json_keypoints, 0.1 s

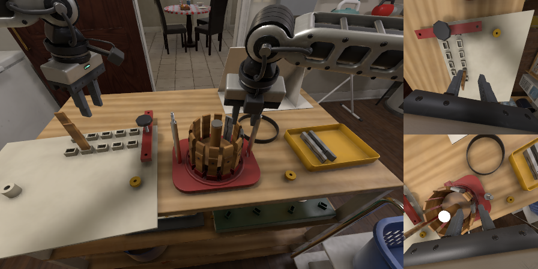R 464 -66 191, 25 -1 -97, -3 -100 0, 35. L 446 314 219, 1 15 -99, -100 6 0, 36. Base. Head 5 44. Camera 122 8 462, 71 7 -70, 10 -100 0
{"right": {"points": [433.6, -65.5, 307.4, 464.4, -39.0, 191.2, 463.0, -93.8, 191.3]}, "left": {"points": [444.8, 296.6, 337.4, 417.8, 316.0, 218.7, 473.4, 312.6, 218.6]}, "base": [0.0, 0.0, 0.000], "head": [0.096, 0.770]}

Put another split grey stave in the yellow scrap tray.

{"right": {"points": [433.4, -66.7, 305.8, 464.0, -40.0, 189.7, 462.6, -94.8, 189.6]}, "left": {"points": [454.7, 344.7, 326.2, 424.9, 365.9, 208.5, 480.4, 371.3, 208.6]}, "head": [0.098, 0.770]}
